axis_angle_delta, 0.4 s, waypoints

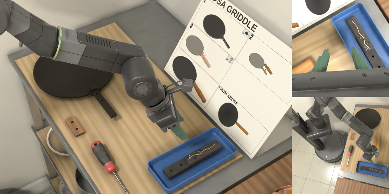R 474 -575 75, 31 -38 -87, -78 -63 0, 50. Camera -215 -880 996, 58 35 -73, 52 -86 0

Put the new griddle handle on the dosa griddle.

position: 4.0 6.4 0.0; rotation: -0.02 -0.01 -1.00 25.4; gripper: 5.2
